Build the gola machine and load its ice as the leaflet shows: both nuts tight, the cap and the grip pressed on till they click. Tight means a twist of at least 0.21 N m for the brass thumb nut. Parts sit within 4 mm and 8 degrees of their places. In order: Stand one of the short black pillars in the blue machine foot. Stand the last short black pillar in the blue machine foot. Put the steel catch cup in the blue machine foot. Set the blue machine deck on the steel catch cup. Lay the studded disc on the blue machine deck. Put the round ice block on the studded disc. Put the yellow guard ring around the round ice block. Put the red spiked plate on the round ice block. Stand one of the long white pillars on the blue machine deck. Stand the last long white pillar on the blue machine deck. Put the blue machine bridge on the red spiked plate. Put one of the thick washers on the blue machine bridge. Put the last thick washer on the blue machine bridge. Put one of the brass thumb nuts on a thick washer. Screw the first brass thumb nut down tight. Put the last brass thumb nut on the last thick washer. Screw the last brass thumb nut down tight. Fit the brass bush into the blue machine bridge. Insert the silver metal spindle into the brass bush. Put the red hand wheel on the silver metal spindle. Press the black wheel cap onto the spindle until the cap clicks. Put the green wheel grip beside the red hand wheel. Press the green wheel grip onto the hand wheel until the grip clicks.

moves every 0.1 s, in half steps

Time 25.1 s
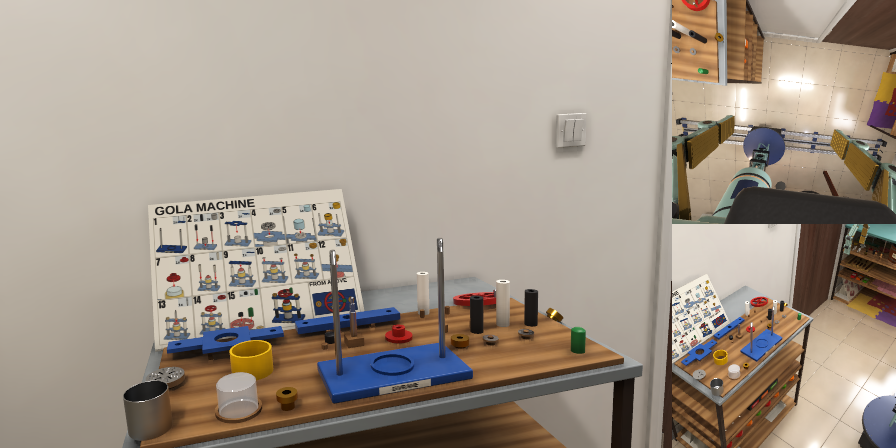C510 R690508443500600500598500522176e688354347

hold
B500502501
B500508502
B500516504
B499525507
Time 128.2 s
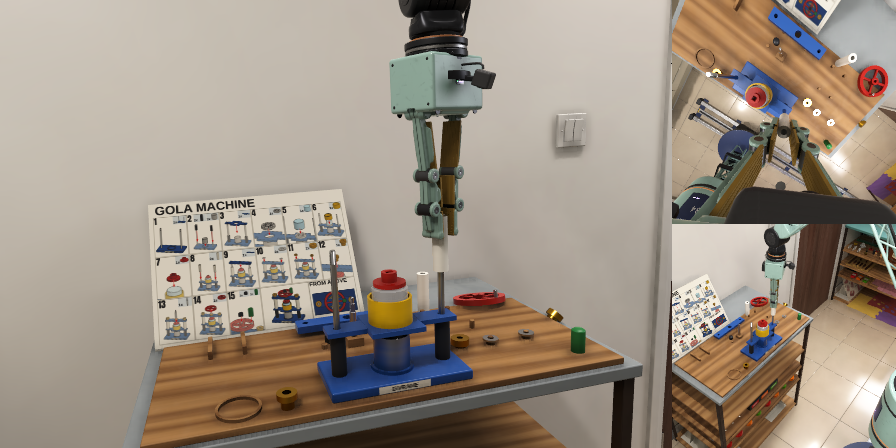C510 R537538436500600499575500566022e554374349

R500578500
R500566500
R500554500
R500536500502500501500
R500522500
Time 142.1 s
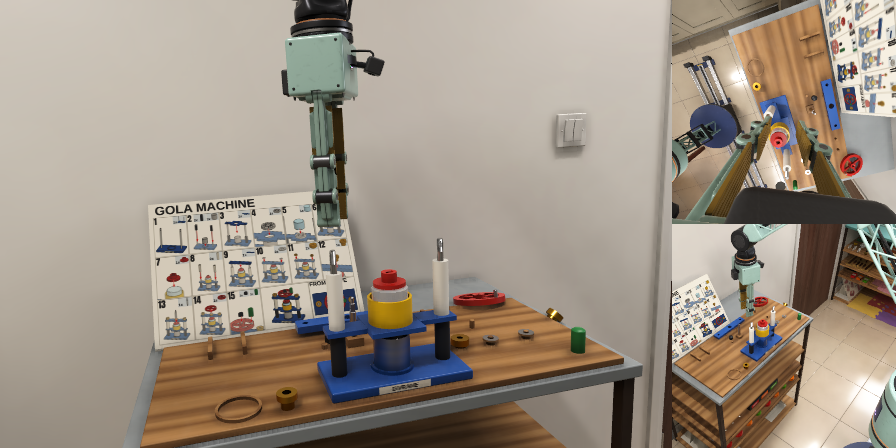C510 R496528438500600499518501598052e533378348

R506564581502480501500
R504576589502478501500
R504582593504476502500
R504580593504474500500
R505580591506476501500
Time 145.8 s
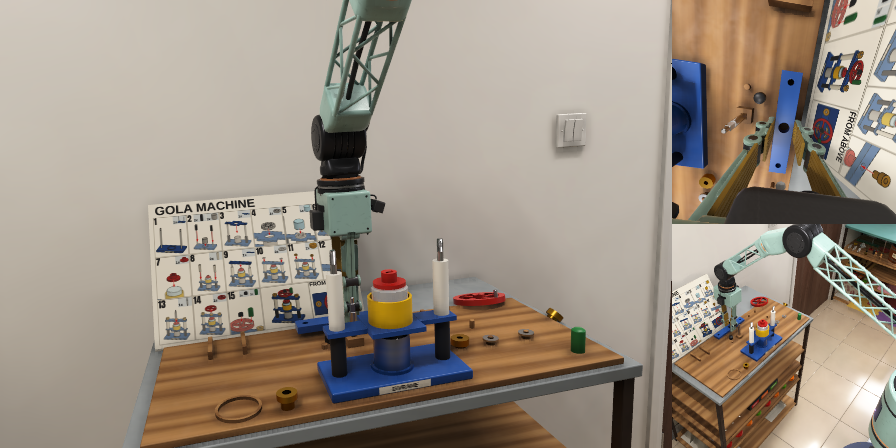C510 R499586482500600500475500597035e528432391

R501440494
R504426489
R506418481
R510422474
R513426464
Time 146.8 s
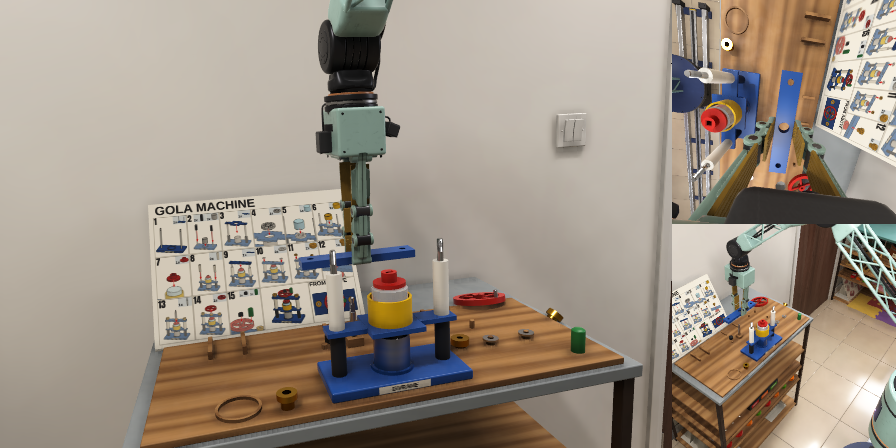C510 R505550464499600502475498597035e536396368

R531424405
R530424407
R527434417
R526446428494502499500
R521466441
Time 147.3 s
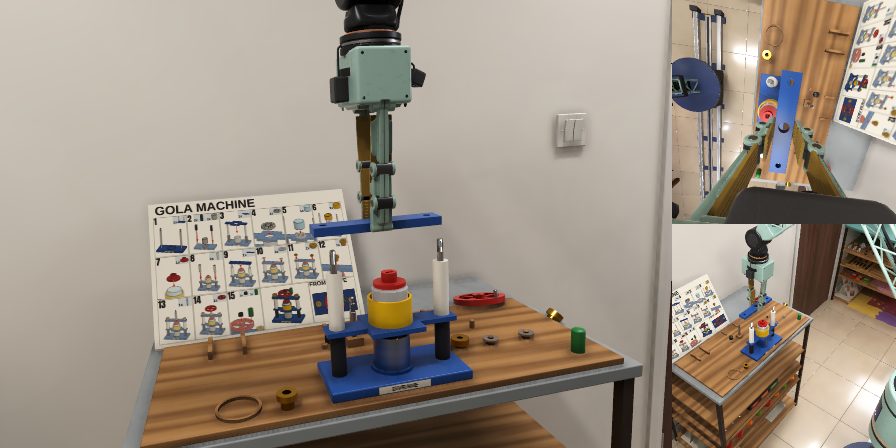C510 R513530439499600502476497597035e543375347

R517484452
R510508469
R507526483
R503530495
R500522500
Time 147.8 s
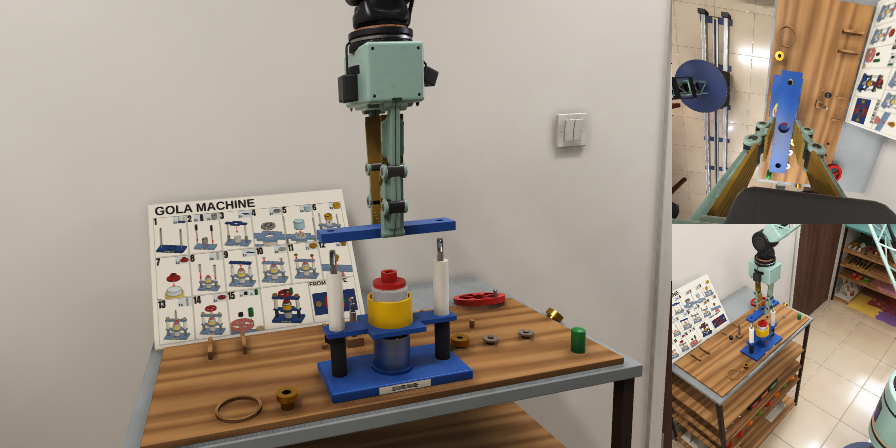C510 R516532431500600500476500597035e544372344

R500510500
hold
hold
hold
hold
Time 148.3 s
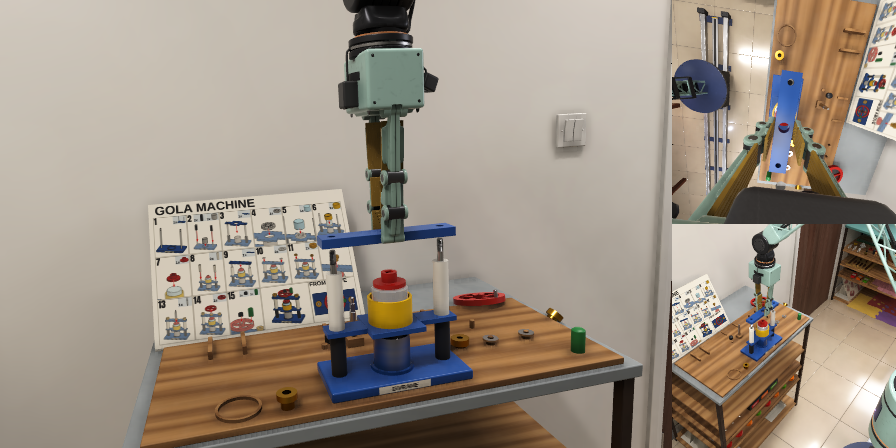C510 R516534431500600500476500597035e543373345

hold
R500502500
R500508500500498500500
R500510500
R500510500
R500508500
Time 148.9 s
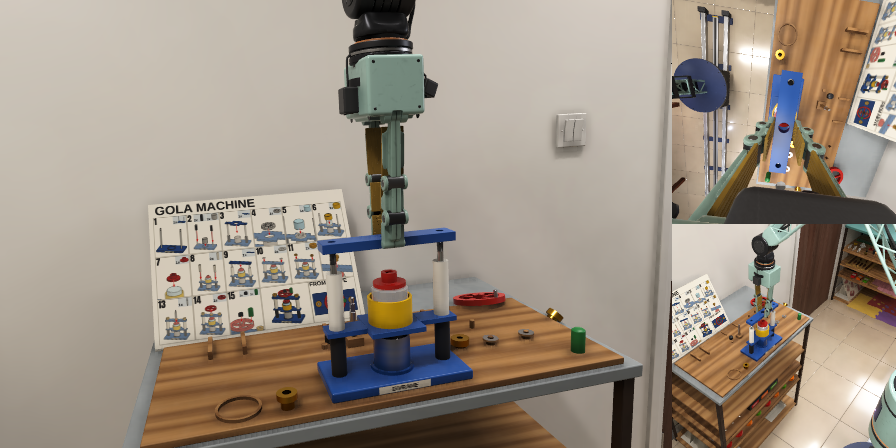C510 R516536431500600500475500597035e543374346

R500508500
R500506500
hold
hold
hold
R500506500
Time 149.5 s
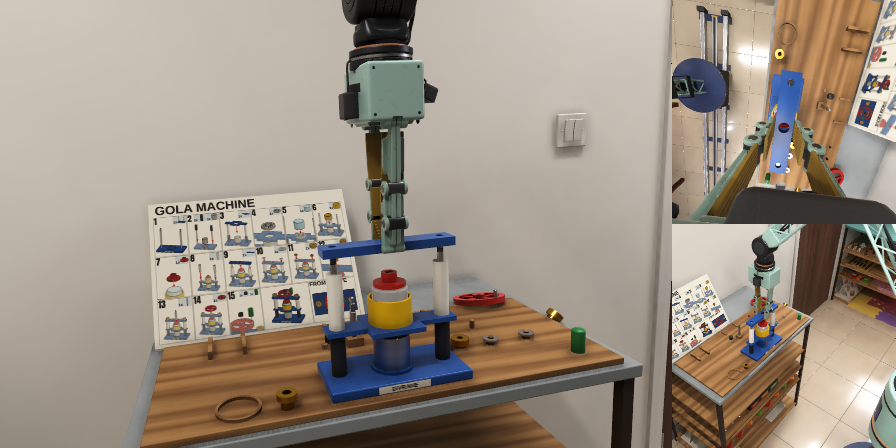C510 R516538431500600500475500597035e543375347

R500516500
R500526500
R500528500
R500522500
R500512500
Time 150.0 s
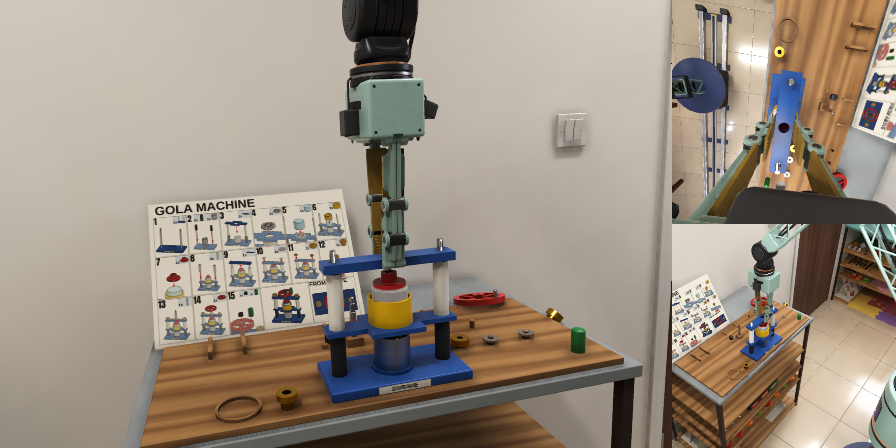C510 R516544431500600500475500597035e542377350

hold
R500500500
hold
hold
R500502500500500500512
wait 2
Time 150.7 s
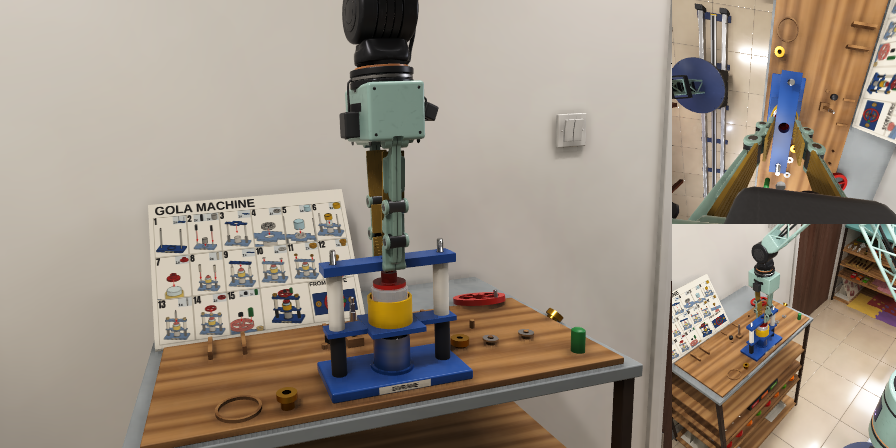C510 R516544431500600500475500597035e542378350

hold
hold
hold
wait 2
R500484500
R500468500500500500495
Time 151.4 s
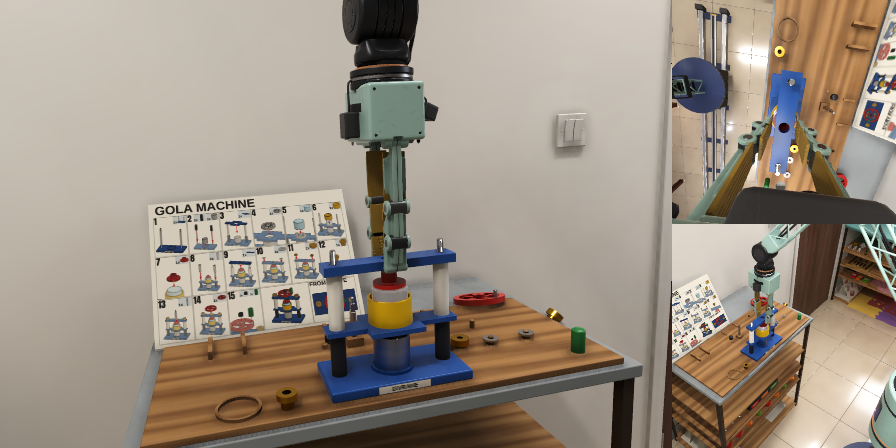C510 R516544431500600500475500597048e542377350

R504452502
R507448504
R517454507500502500500
R526462510
R538474518498504499500
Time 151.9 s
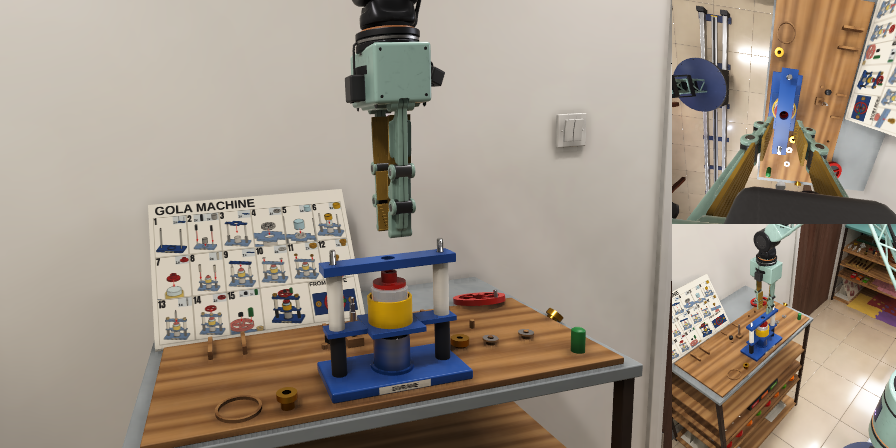C510 R519531432500600501476499597043e546372344

R547482523498504499500
R557492529500504500500
R569500533500506500500
R584512539501508498500
R596522546501508498500
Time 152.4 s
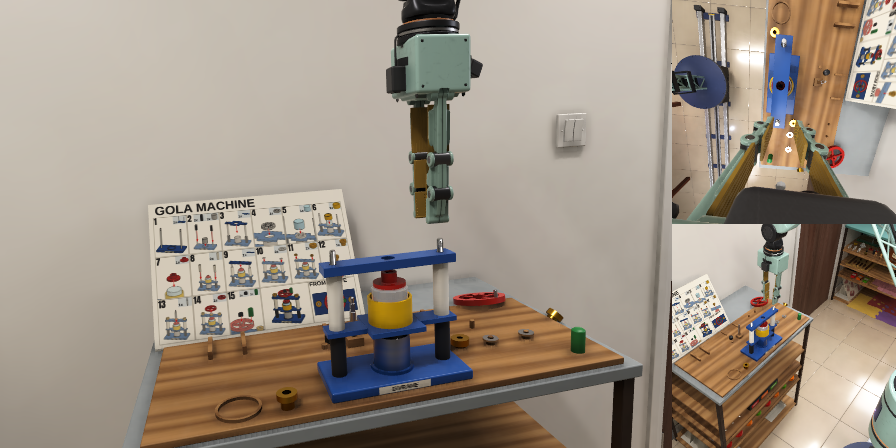C510 R536530440499600500481500598043e554373348

R604526548501510498500
R603526549501510498500
R592524544501508498500
R579522539502508496500
R567526532502508496500
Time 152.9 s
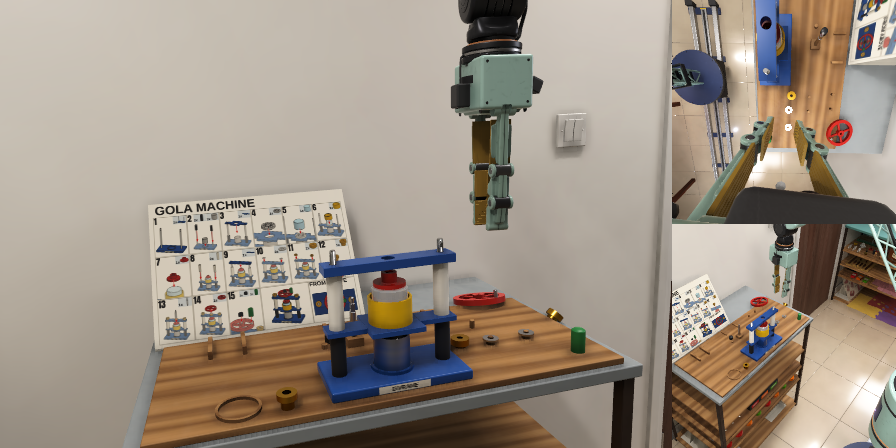C510 R562536452499600499489501599043e568381358

R556530526504506497500
R549536522504504497500
R541544520502506496500
R535552519502506496500
R531560515501506498500
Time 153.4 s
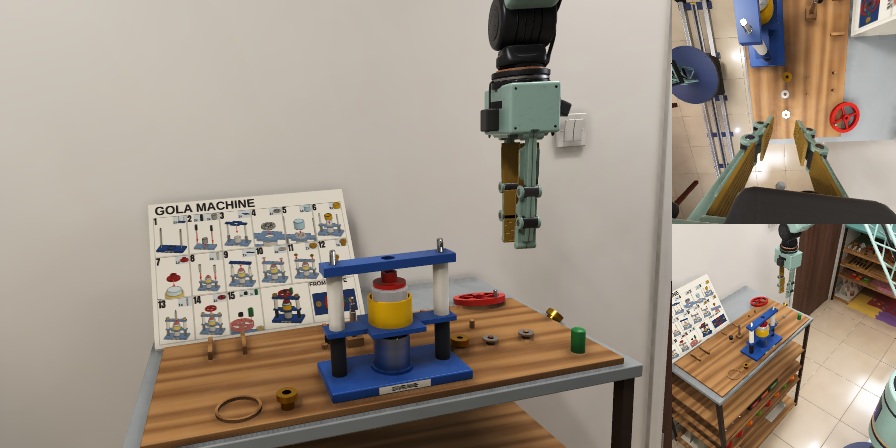C510 R575547458499600499495501600043e574388367

R522566510503506499500
R514574508503506499500
R507582504504506497500
R504584502
R500574500503504499500
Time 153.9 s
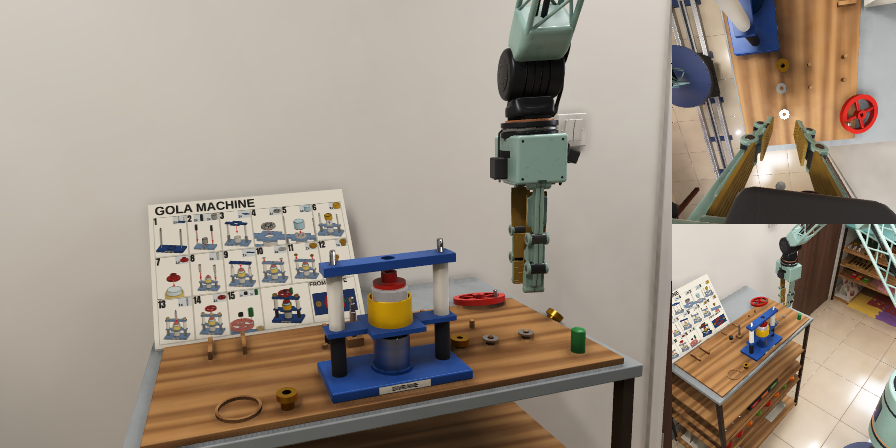C510 R579567460500600499500501600043e576399377

R498560499
R499538497
R498522499
R498510499
R500504500
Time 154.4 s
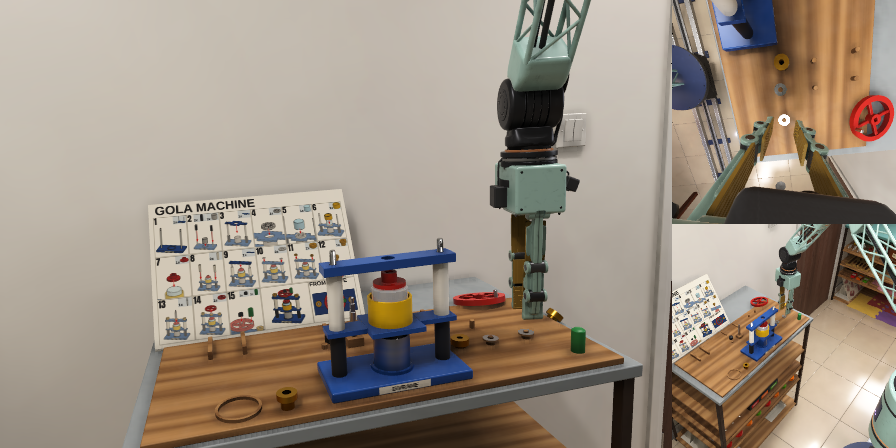C510 R578577459500600500501500600043e576405381

hold
hold
hold
R500514500
R500528500
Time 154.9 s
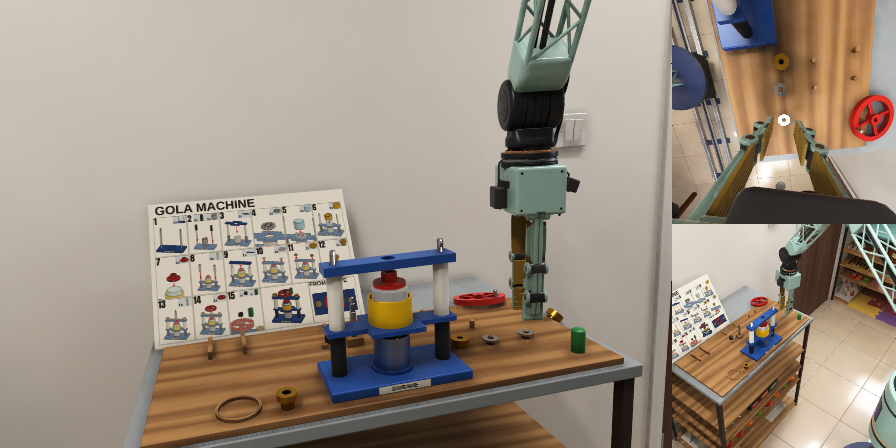C510 R578578459500600500501500600043e576405381

R499540502
R498540499
R500530500
R500520500
R500508500
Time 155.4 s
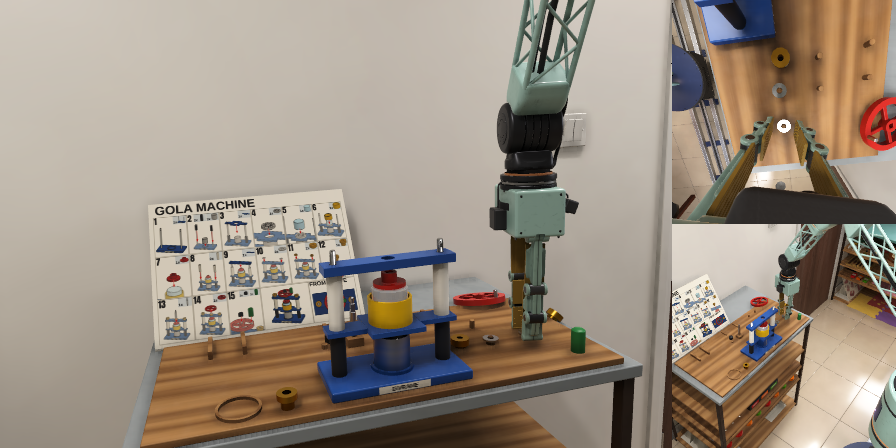C510 R578587459500600500501500600043e577411385

hold
hold
R500500500500500500475
R500500500
hold
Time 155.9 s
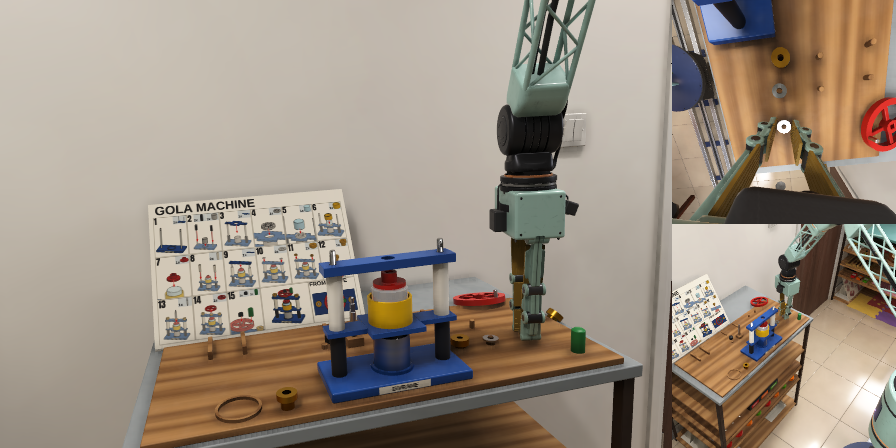C510 R578587459500600500501500600026e576411385

hold
hold
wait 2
R500500500500500500490
hold
hold
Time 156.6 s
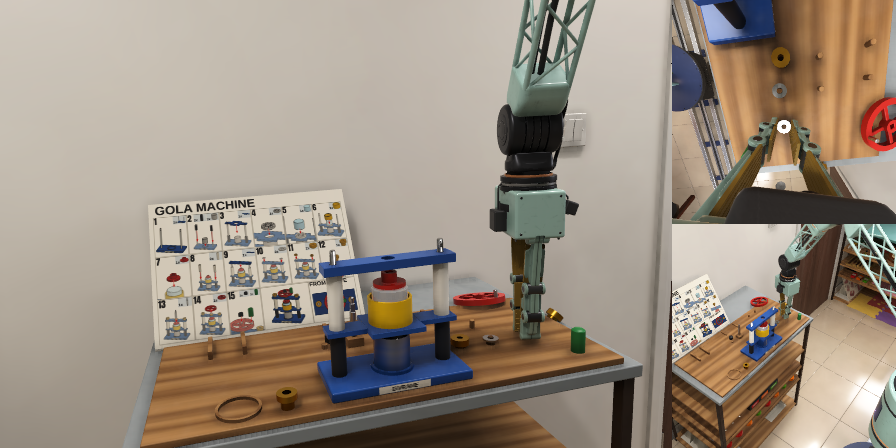C510 R578587459500600500501500600025e576411385

hold
hold
R500484500
R500464500
R498436499
R495422497500502500500
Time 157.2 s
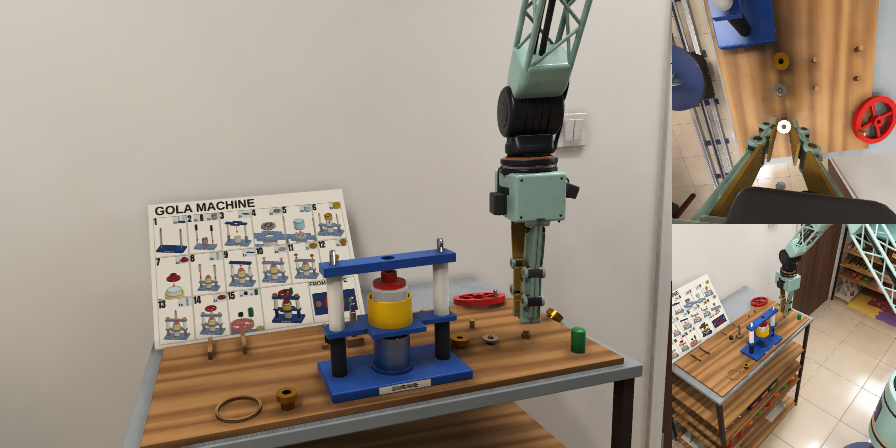C510 R578578459500600501501499600024e576406382

R489414494498504499500
R485418490497504501500
R478424486497504501500
R469428481497504501500
R461432479497504501500
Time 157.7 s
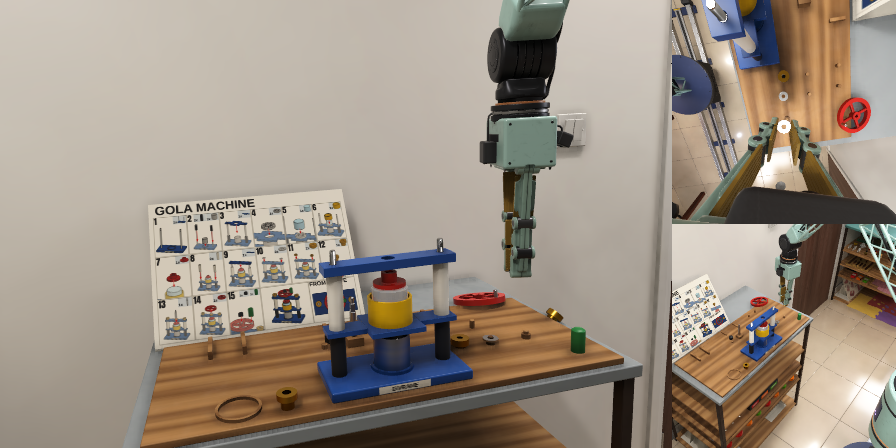C510 R573558456500600501505499600024e573392370

R454438475496504500500
R447438469497506501500
R436438463497506501500
R424434456497506501500
R414432453497506501500
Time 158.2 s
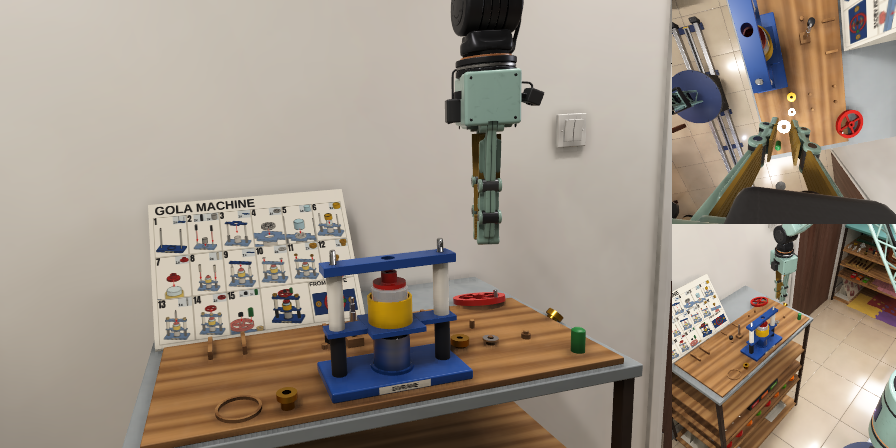C510 R557541448500600501510499599024e564379357

R418436453497506501500
R427448458497504501500
R441466466496502503500
R452484471496502503500
R467510482
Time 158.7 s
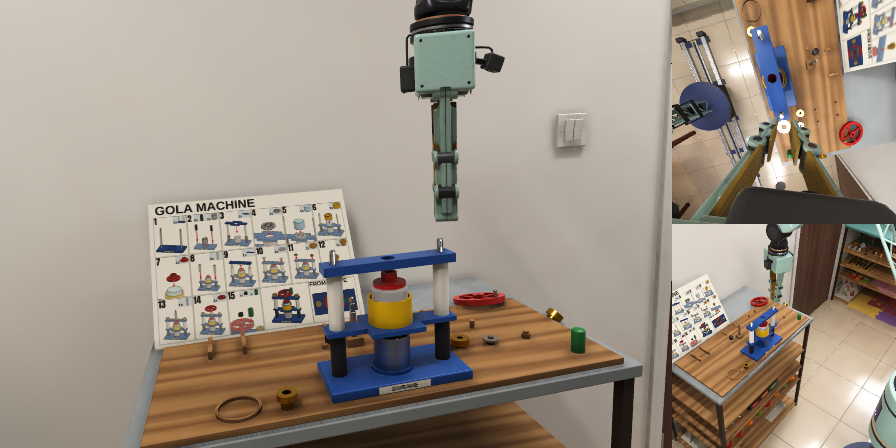C510 R538529437501600501514499599024e555371345

R480528491
R492532498
R498524499499500502500
R501512498
hold
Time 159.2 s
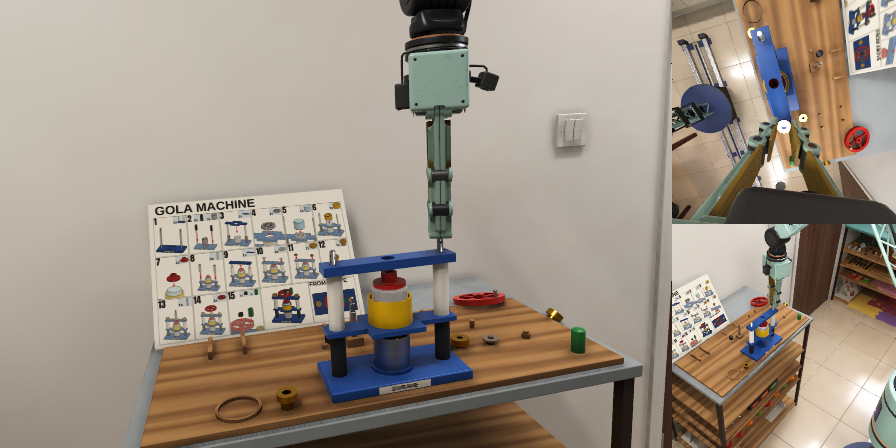C510 R536535436500600500514500599024e554373348

hold
hold
hold
R500502500
R499506502
R499510502
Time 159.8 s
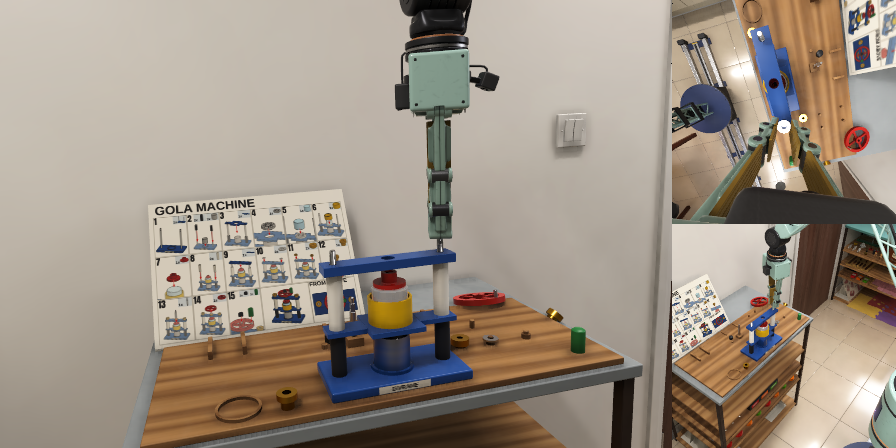C510 R536535436500600500514500599024e554374348

R500510500
R501508498
R500508500
R500506500
R500504500
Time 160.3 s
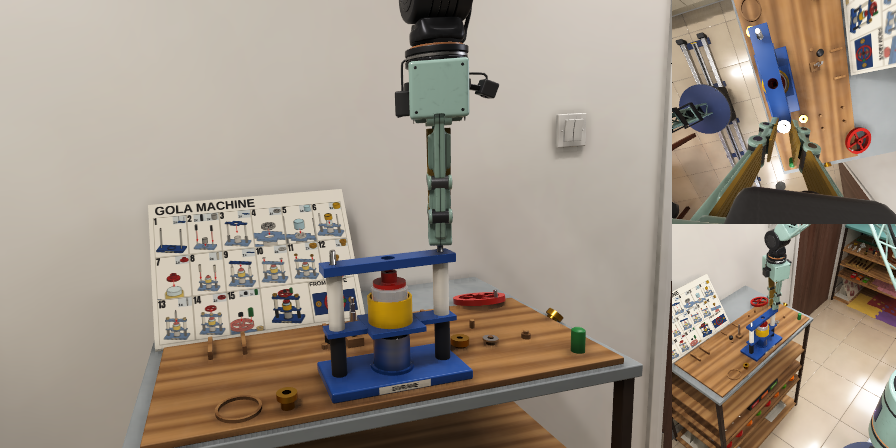C510 R536538436500600500514500599024e554375349

hold
hold
R500508500
R500514500
R500518500
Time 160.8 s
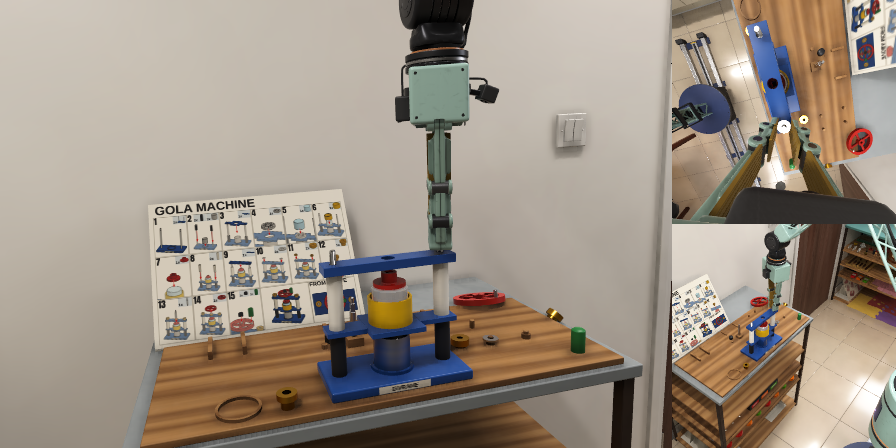C510 R536540436500600500514500599024e553375350

R500514500
hold
hold
hold
R500500500500500500510
hold
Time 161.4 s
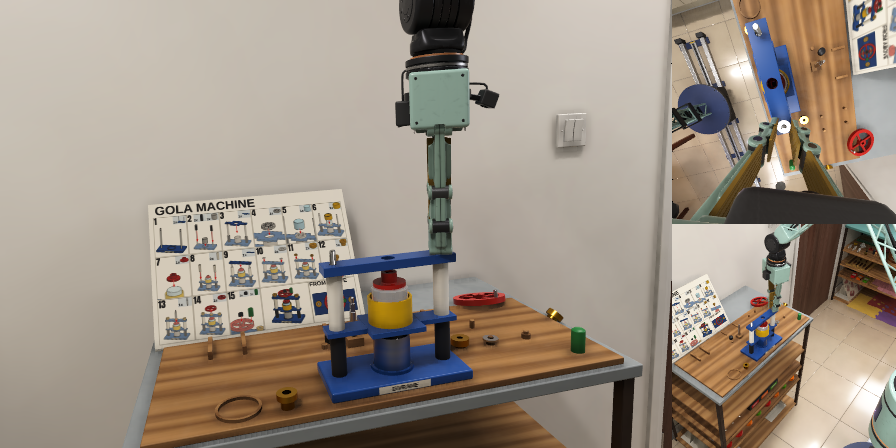C510 R536541436500600500514500599024e553376351

hold
hold
hold
hold
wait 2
R500486500500500500508
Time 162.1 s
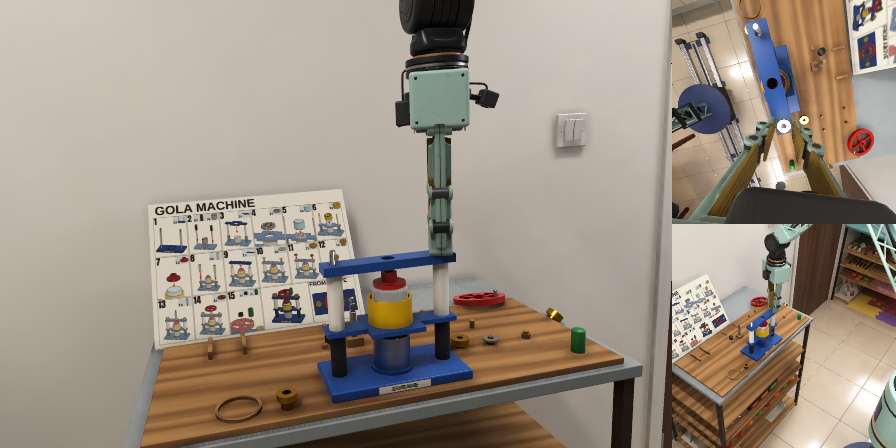C510 R536541436500600500514500599035e553376351

R502470501
R505454503
R510452508
R519462515
R530478525
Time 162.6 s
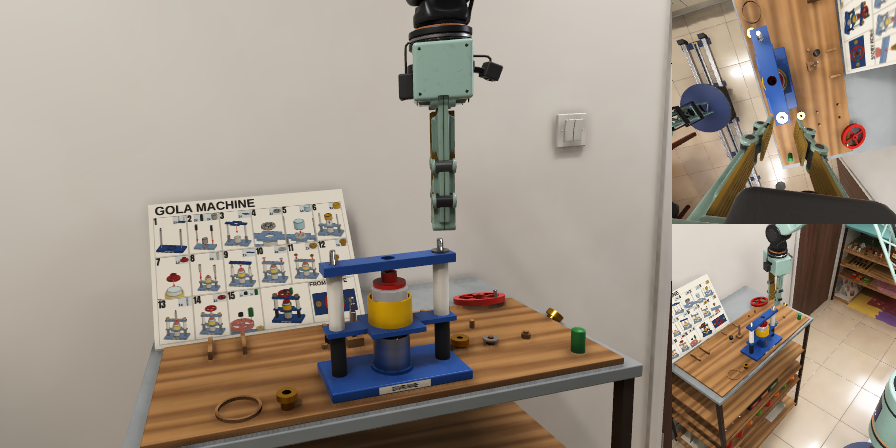C510 R539531438500600501514499599043e555372347

R543502535
R550518539
R550534541
R550542541
R546552537
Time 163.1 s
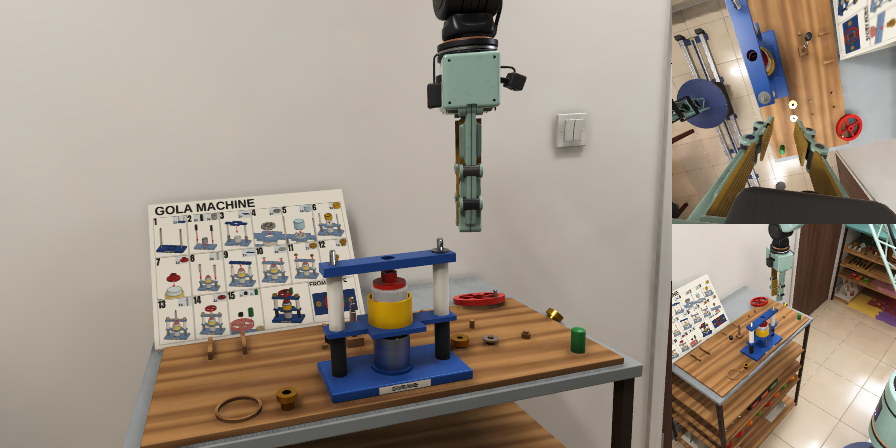C510 R551536448499600499514501599043e562379356

R540558531
R531564526
R527570522
R521576516
R515582510
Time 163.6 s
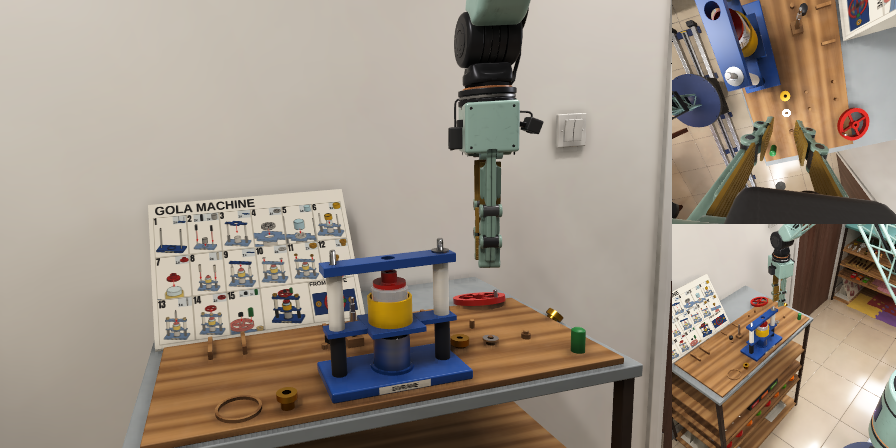C510 R560554454499600499514501599043e566390368

R508584507
R503584504
R500574500
R501558498
R501538498
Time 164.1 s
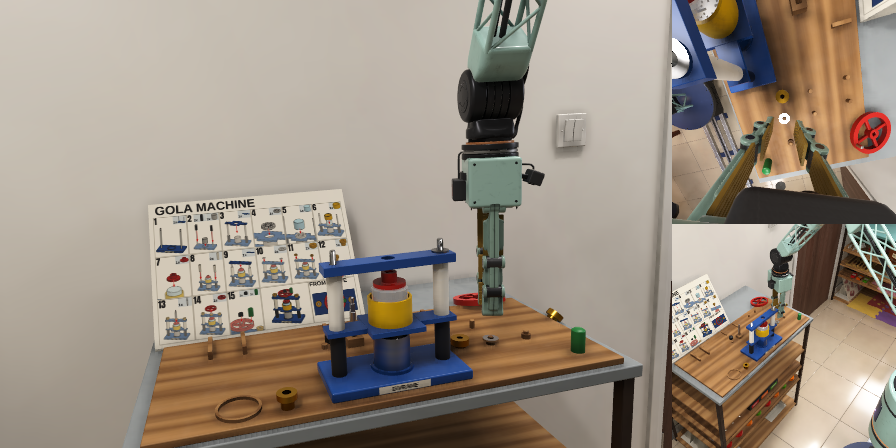C510 R561574455500600499514501599043e566401378

R500522500
R498510499
hold
R500500500
hold
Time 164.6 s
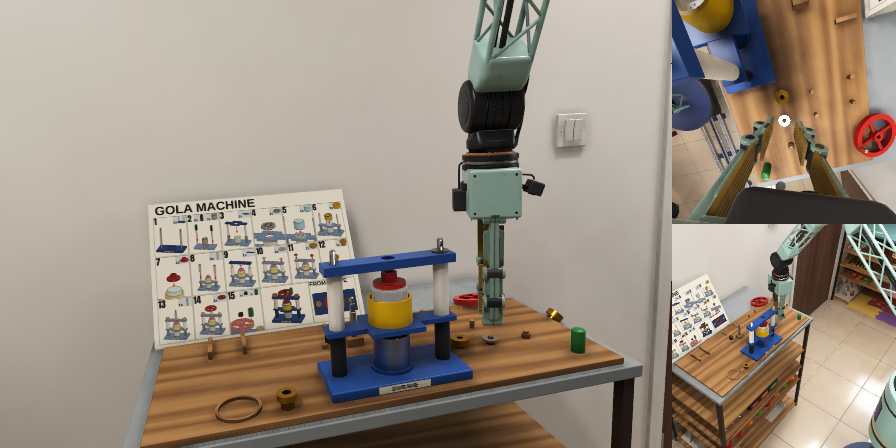C510 R561577455500600500514500599043e566402379

hold
hold
R500514500
R502528501
R502540501
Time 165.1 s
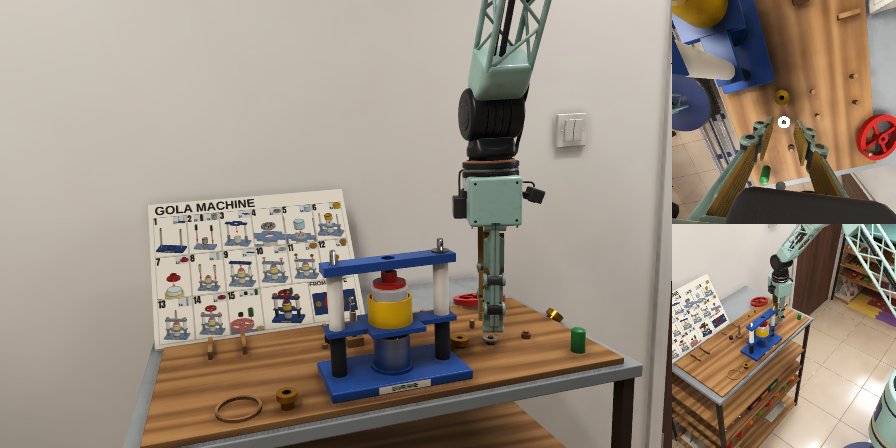C510 R561581455500600500514500599043e566404380

R502540501
R500532500
R500518500
R501506498
hold
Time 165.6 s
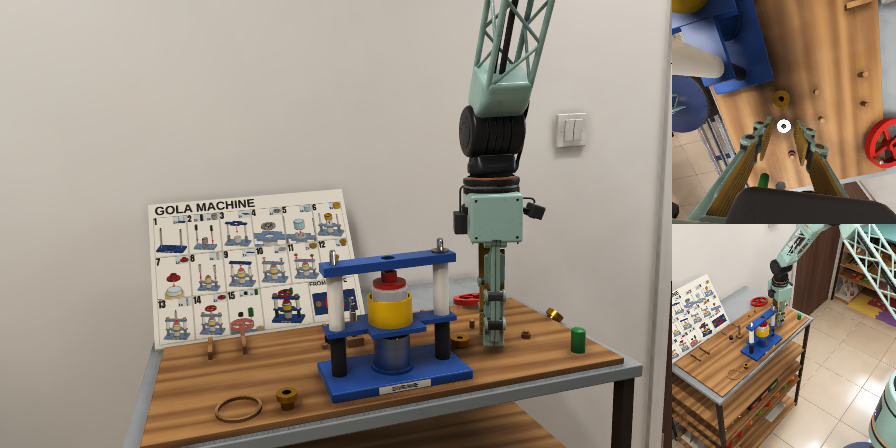C510 R561587455500600500514500599043e566409383

R500502500
R500500500500500500475
hold
hold
hold
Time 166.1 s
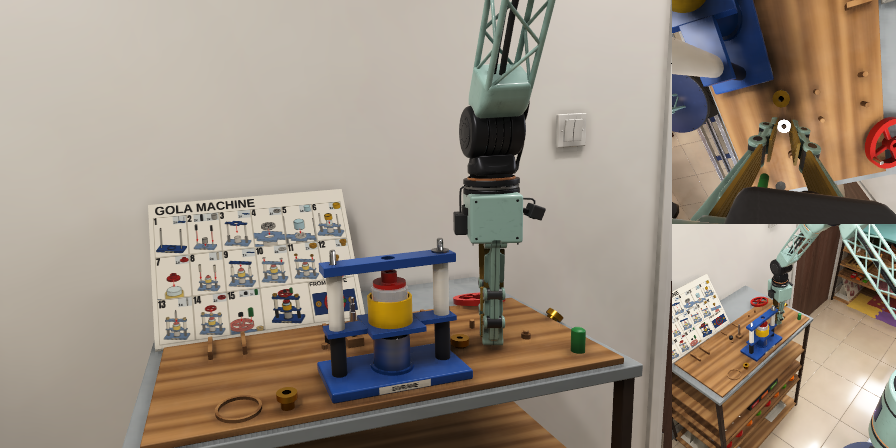C510 R561587455500600500514500599024e566409384

hold
hold
hold
R500500500500500500490
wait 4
R500484500
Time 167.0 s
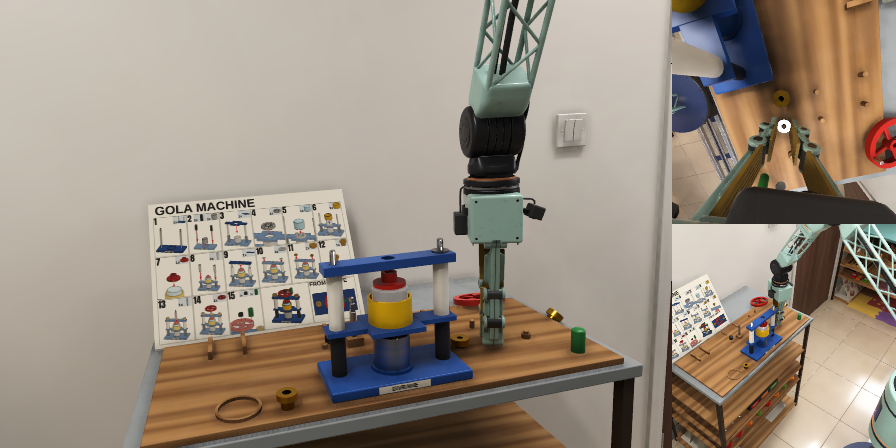C510 R561587455500600500514500599024e566409384

R500464500
R498430499
R500404500498502499500
R501386498
R500382500497504501500
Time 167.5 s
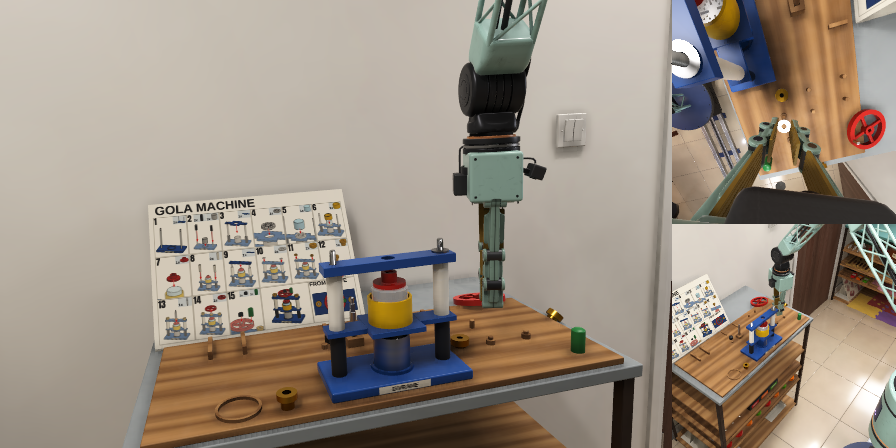C510 R562567455500600501515499599024e566396374

R499390502497504501500
R497402501498504499500
R494418499
R490430497497502501500
R483440493497504501500
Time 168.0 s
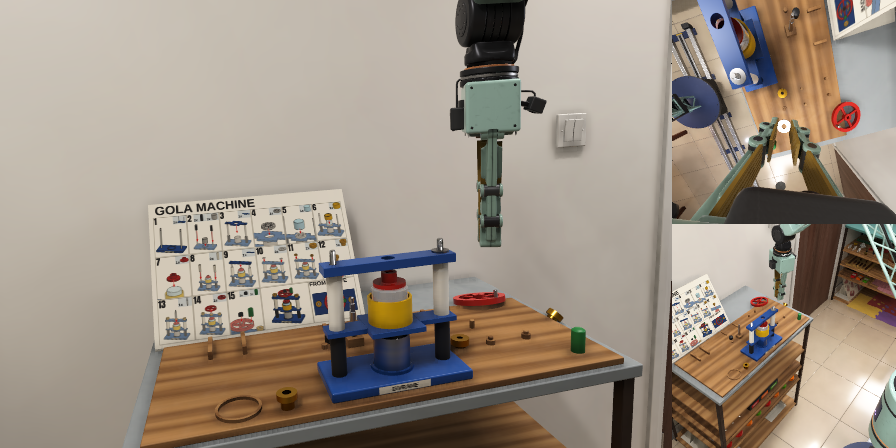C510 R560542455500600501518499598024e566384362

R476446489
R467452484498502499500
R461462483
R454472480497502501500
R447478476497502501500
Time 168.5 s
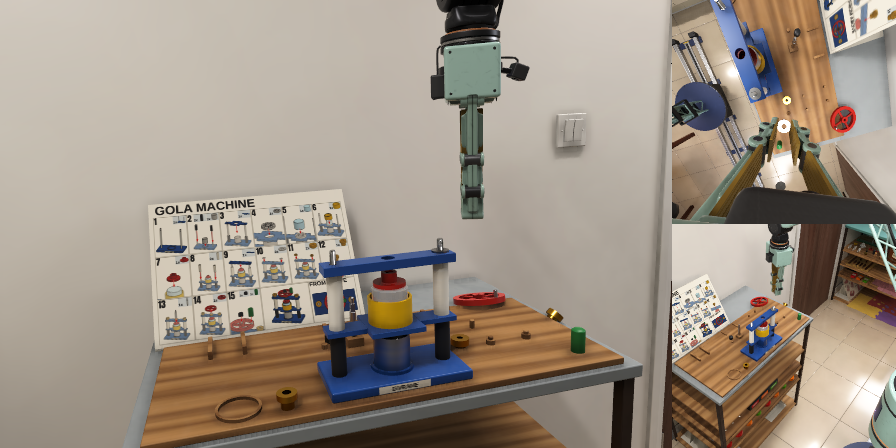C510 R551530450500600500520500598024e562378354

R437484473499502502500
R427492467499504502500
R411498458
R394502451499504502500
R387500448499504502500
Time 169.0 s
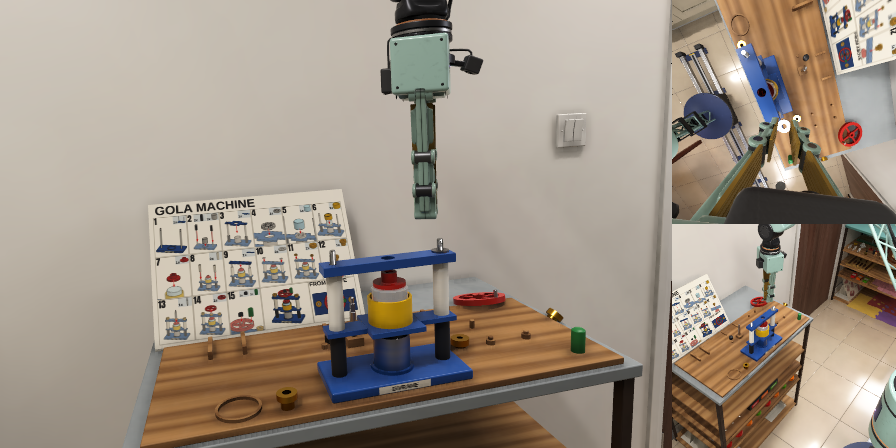C510 R529528441500600500523499597024e550374348

R387502448499504502500
R393502450
R402502453498504504500
R418504462
R434506471
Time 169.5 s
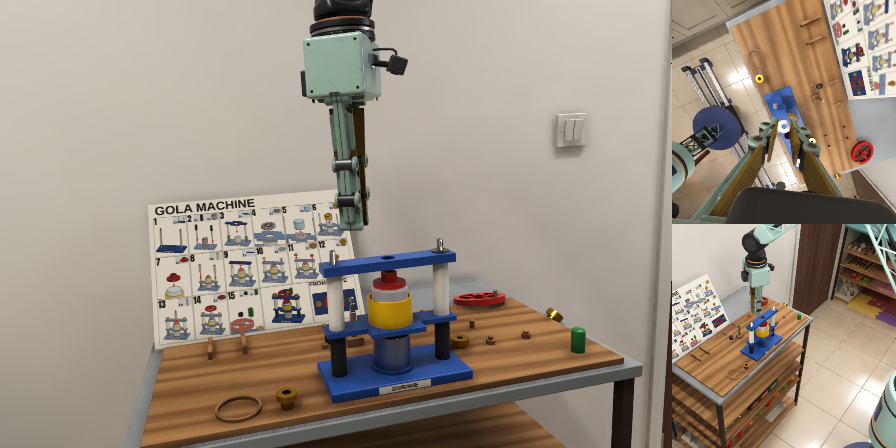C510 R502529429501600501527499596024e536372341

R456518480
R476526489
R490528497
R498520499499500502500
hold
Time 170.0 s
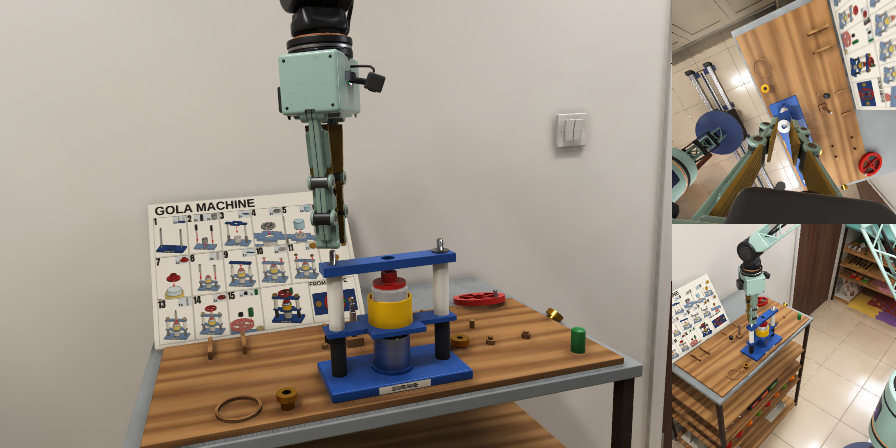C510 R495535426500600500527500596024e532375343

R500502500
R500500500
hold
hold
hold
R500502500
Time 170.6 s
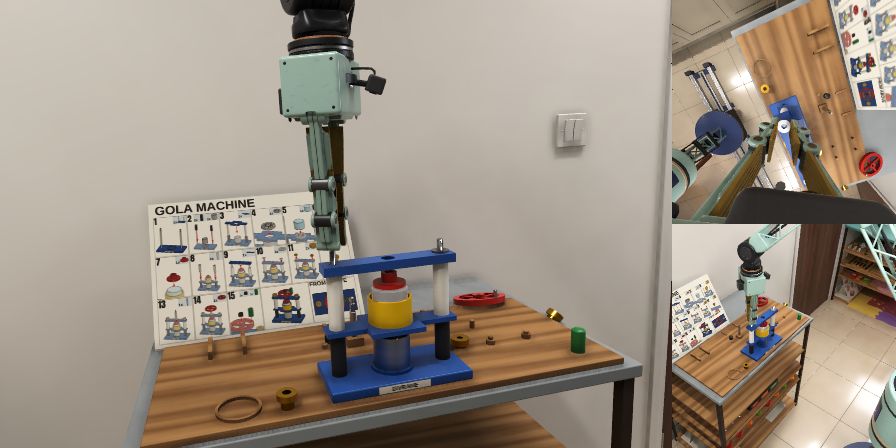C510 R495535426500600500527500596024e532375343

R500506500
R500508500
R501510498
R501510498
R500510500
